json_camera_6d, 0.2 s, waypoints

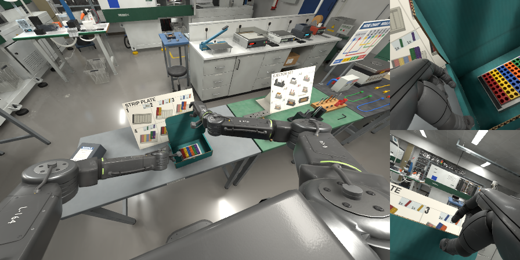R -22 -98 670, -47 10 88, -10 -99 6, 18, tips 12 18 105, 13 61 105, 5 37 62, -8 34 56, -18 33 50. L -127 143 731, 27 53 81, 41 69 -59, 34, tips 13 -8 104, 12 -71 104, 5 -36 62, -8 -33 56, -18 -33 50. Base. Head -19 50. Camera 729, 0 -64 -77
{"right": {"position": [-0.022, -0.098, 0.670], "rotation": [-0.877, 0.058, -0.478, -0.097, -0.994, 0.058], "gripper": 0.018, "thumb": [0.012, 0.018, 0.105], "index": [0.013, 0.061, 0.105], "middle": [0.005, 0.037, 0.062], "ring": [-0.008, 0.034, 0.056], "little": [-0.018, 0.033, 0.050]}, "left": {"position": [-0.127, 0.143, 0.731], "rotation": [0.870, -0.492, 0.024, 0.409, 0.694, -0.593], "gripper": 0.034, "thumb": [0.013, -0.008, 0.104], "index": [0.012, -0.071, 0.104], "middle": [0.005, -0.036, 0.062], "ring": [-0.008, -0.033, 0.056], "little": [-0.018, -0.033, 0.050]}, "base": [0.000, 0.000, 0.000], "head": [-0.332, 0.874]}

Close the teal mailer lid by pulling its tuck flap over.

{"right": {"position": [-0.031, -0.087, 0.692], "rotation": [-0.877, 0.056, -0.477, -0.087, -0.995, 0.042], "gripper": 0.018, "thumb": [0.013, 0.018, 0.104], "index": [0.012, 0.060, 0.105], "middle": [0.005, 0.037, 0.063], "ring": [-0.008, 0.034, 0.056], "little": [-0.018, 0.032, 0.051]}, "left": {"position": [-0.127, 0.153, 0.740], "rotation": [0.872, -0.488, 0.029, 0.410, 0.699, -0.586], "gripper": 0.032, "thumb": [0.004, -0.009, 0.104], "index": [0.013, -0.070, 0.105], "middle": [0.005, -0.036, 0.062], "ring": [-0.008, -0.033, 0.056], "little": [-0.018, -0.033, 0.050]}, "base": [0.000, 0.000, 0.000], "head": [-0.318, 0.874]}
